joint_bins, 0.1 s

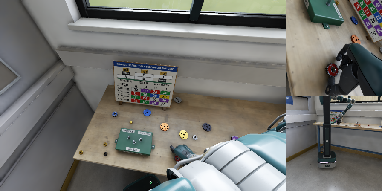R joints -19 79 -69 122 -52 -46 115, 162 -269 861, 1 0 -100, 99 17 1, 29, tips 16 16 107, 16 78 108, 6 44 74, -10 40 66, -21 39 59. Torso joints 886. Base. Head -25 51. Camera 119 -37 1602, 57 -26 -78, -42 -91 0

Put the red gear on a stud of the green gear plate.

129 126 128 126 128 129 128 78 128 128 128 128 128 128 128 128 128 128 128 128 128 128 128 128 128 128 128 128 128
